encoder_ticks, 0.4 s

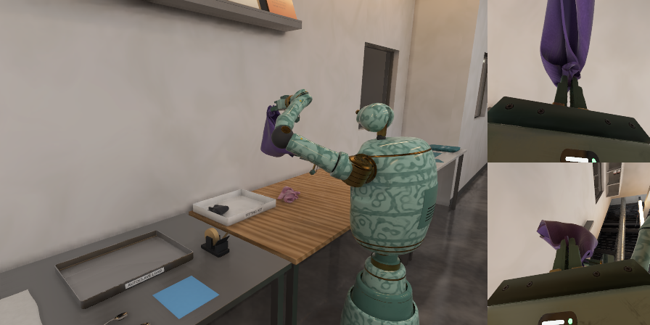R joints 65 39 -64 113 154 8 -87, 538 4 378, 51 83 23, -86 50 8, 3. L joints 123 33 -69 100 82 -94 85, 585 117 623, 95 -17 -26, 17 98 1, 7. Torso joints 324. Base. Camera -448 1374 706, 69 -69 -22, -71 -71 -1
2785,2488,1323,3335,3799,2144,1058,3,3444,2427,1258,3187,2985,973,3016,7,324,0,0,2048

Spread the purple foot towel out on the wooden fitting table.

3146,2582,1015,3372,3927,2156,1112,0,3305,2605,1317,3284,2968,1210,2792,5,325,0,0,2048
